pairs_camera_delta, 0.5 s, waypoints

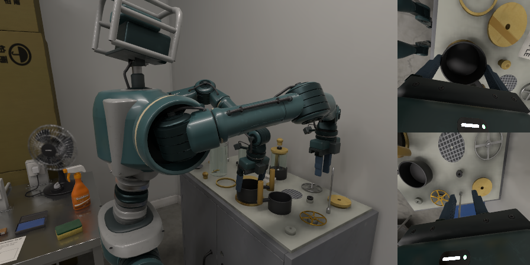R 443 138 838, 3 97 23, 85 -15 51, 37. L 198 203 908, -7 91 41, 88 -14 46, 97. Base. Camera 487, -2 -97 -23

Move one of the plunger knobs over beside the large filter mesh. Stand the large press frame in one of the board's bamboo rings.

R: position x=+0 y=+0 z=+0 rotation rx=+0.1 ry=+0.1 rz=+0.0 | L: position x=+1 y=+5 z=+0 grip=-9 | base forward=+0 left=+0 turn_left=+0.0
